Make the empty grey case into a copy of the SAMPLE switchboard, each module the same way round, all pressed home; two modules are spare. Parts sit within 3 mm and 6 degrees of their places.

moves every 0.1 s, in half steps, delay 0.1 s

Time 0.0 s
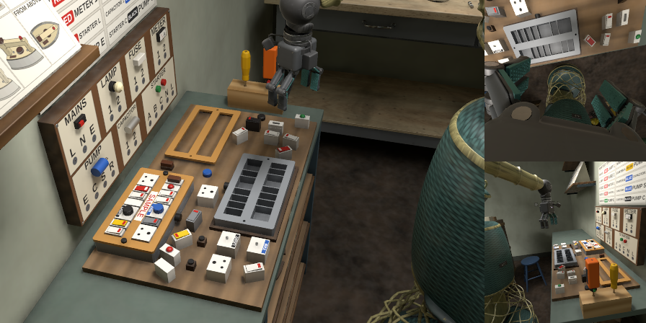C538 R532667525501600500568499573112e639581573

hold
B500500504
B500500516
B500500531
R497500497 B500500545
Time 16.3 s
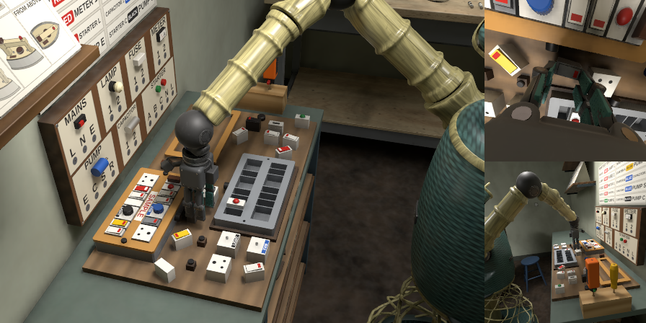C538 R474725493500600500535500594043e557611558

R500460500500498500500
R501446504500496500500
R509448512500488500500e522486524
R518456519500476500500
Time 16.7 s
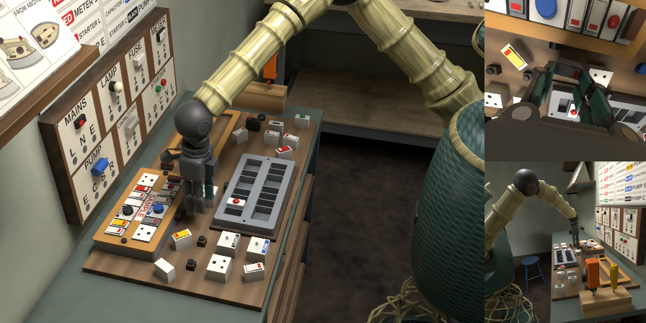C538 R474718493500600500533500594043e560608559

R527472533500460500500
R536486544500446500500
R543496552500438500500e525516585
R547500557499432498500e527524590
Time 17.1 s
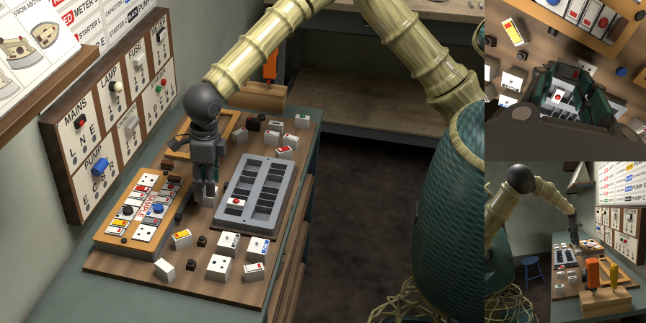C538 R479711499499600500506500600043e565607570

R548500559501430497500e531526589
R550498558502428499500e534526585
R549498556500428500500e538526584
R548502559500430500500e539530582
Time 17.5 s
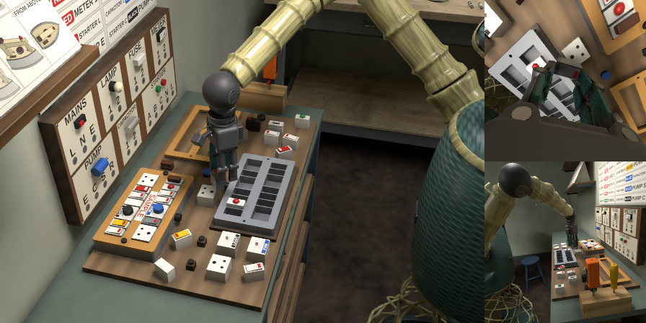C538 R490711512500600500455500589043e572612589

R548502559502430499500e539534577
R547502557502430499500e542534572
R542508550500438500500e536534563
R534516541500448500500e528532552
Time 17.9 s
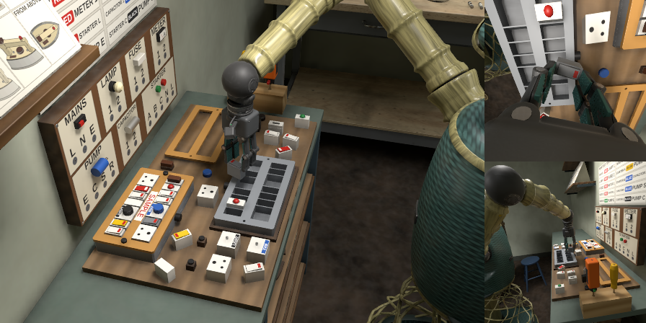C538 R500711525499600500416500554043e581619607

R523518528502464499500e517524534
R514516516501478497500
R507510508
R503504503500496500500
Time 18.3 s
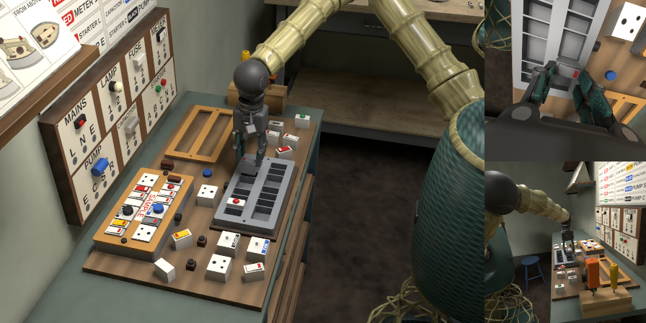C538 R506715531500600500404500527043e586624615

R500500500
hold
hold
hold
hold
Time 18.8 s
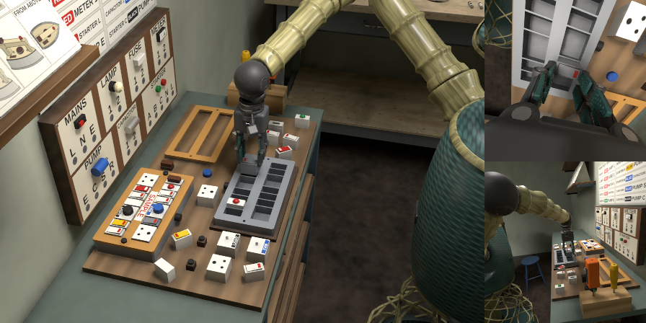C538 R506715532500600500403500526043e586625616

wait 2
R500502500
R500504500
R500508500
R500510500
R500512500
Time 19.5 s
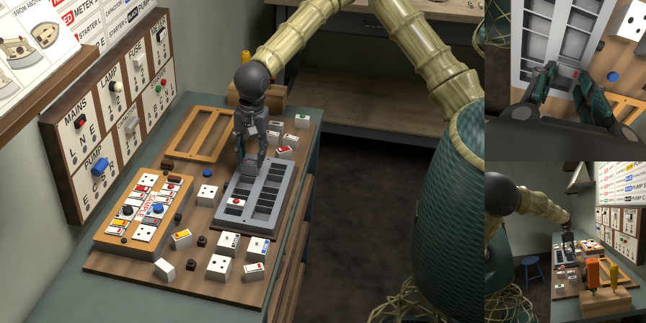C538 R506717532500600500403500526043e586625616

R502512499
R502510499
R501510497
R499512498
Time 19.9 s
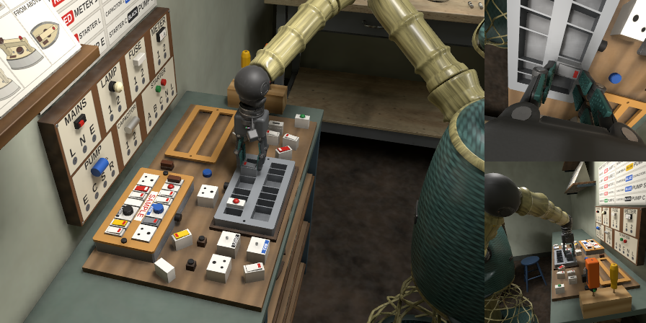C538 R506719532500600500403500526043e585625616

R500512500
R502510499
R502510499
R502512499
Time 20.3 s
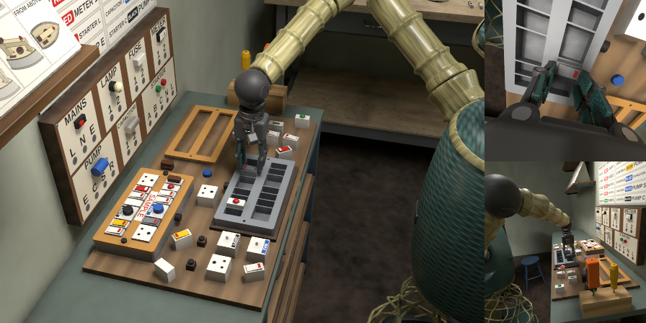C538 R506722532500600500403500526043e584626615

R502510499
R502506499
hold
hold
R502502499500500500510
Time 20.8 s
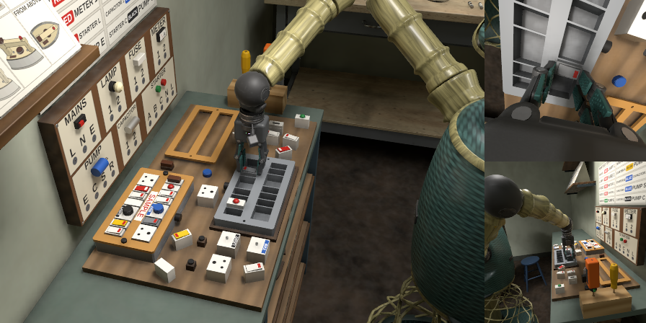C538 R506723532500600500403500526043e584626615

R502500499500500500509
hold
hold
hold
hold
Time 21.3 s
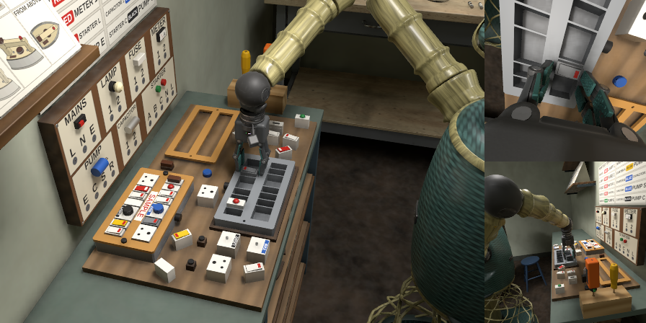C538 R506723532500600500403500526052e584626615

hold
R499490498e501502502
R500480500e503500501
R500468500e509492501
R501460504500500500504e515488501
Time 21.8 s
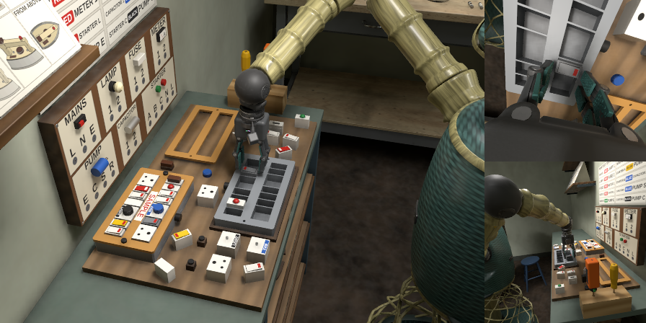C538 R506720532500600500403500526052e585627616

R507466519e523492511
R515480539e535502525
R523492568e552512542
R531498589e568522556
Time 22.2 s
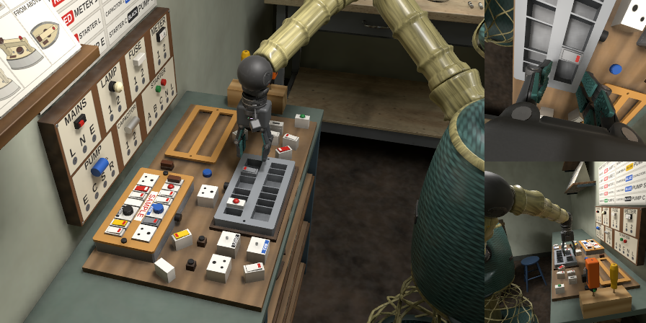C538 R508714538500600500403500526056e590625619

R537498604e580530564
R539498611e588534563
R541500615e590538558
R543502614502502499500e589544554
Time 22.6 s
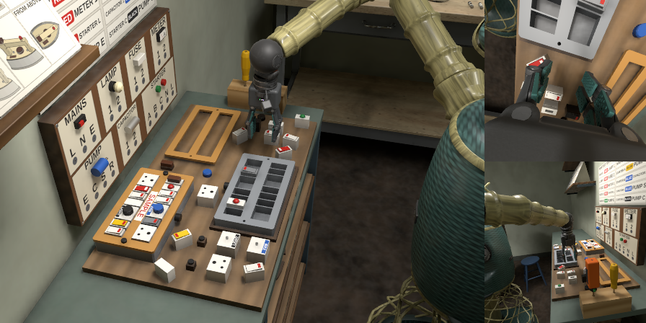C538 R516714561499600499403499526056e607631632

R538504603e580542547
R530510587e562536534
R519512557e540526521
R513512534e524518512
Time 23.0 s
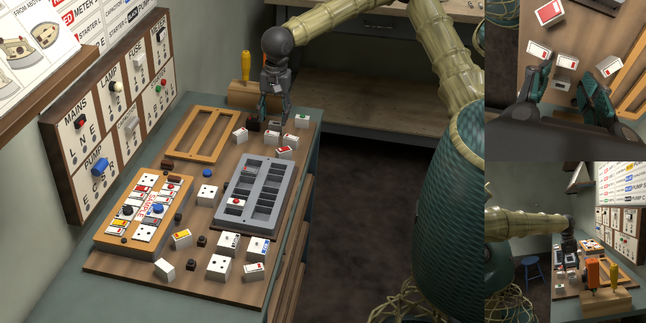C538 R523716582499600499404499527056e625640643

R506506515
R502502506
hold
hold
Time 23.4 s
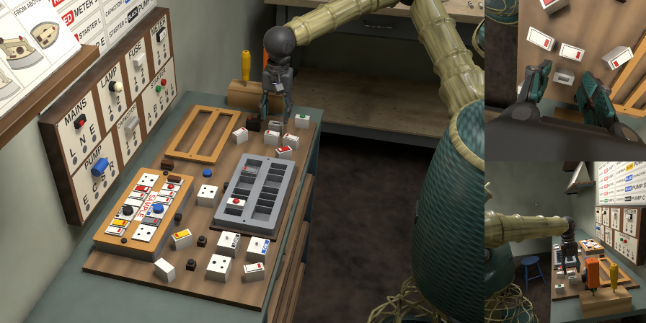C538 R525717585499600500404500527056e629643645

hold
R500510500
R500522500
R501532502499498498500
R500532500
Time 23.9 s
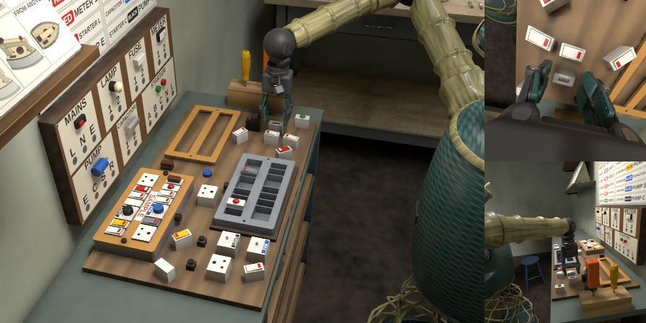C538 R525719585500600500404500527056e628644645

R500524500
R502516499
R502508499
hold
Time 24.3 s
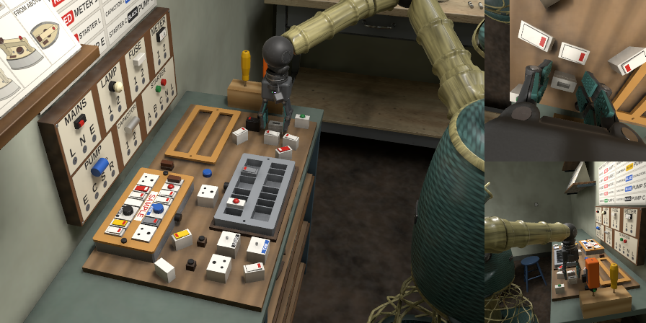C538 R525725586500600500403501526056e627645645

R499500498
R499500498503500501474
hold
R500500500500500500500
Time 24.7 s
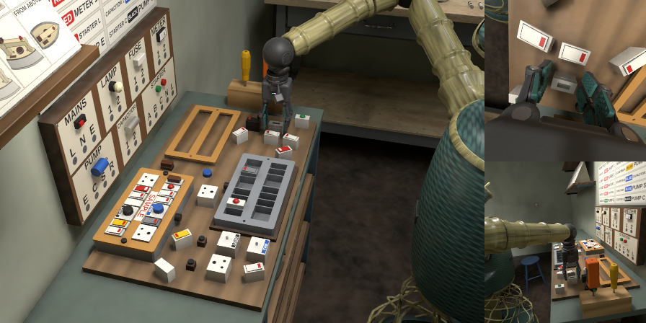C538 R525725586500600500403500526050e627645645

hold
hold
hold
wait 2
R499490498
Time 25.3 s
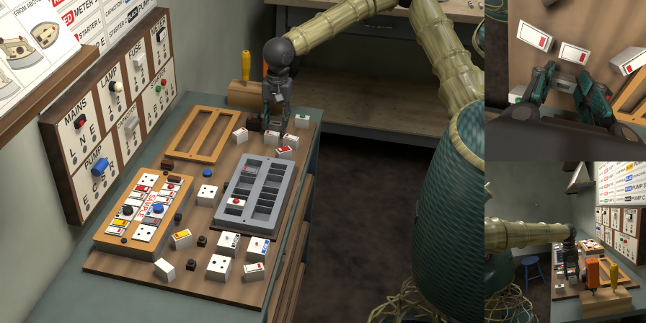C538 R525725586500600500403500526043e627645645

R499478498e503500501
R499460496
R497446491
R492436473
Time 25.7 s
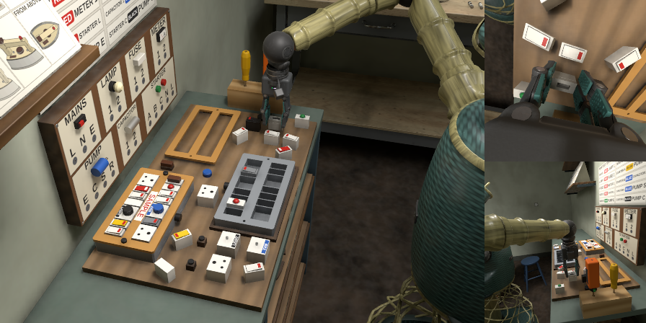C538 R525719585500600500403500526043e628644645

R484434451
R476448424e451456465
R468466403e433456457
R465484389e421454448
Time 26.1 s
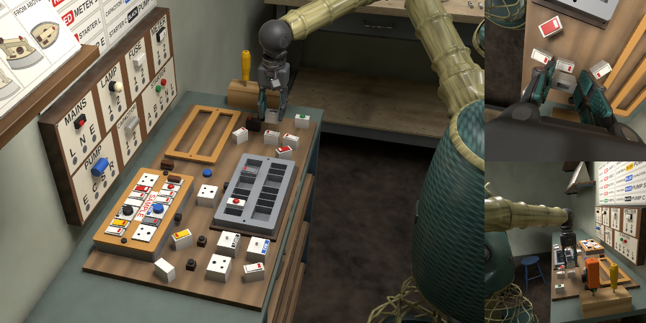C538 R521707573500600501403500526043e622636640

R463492384e416454442
R463498379e412460437
R462500380e413464434
R462500380e414468430
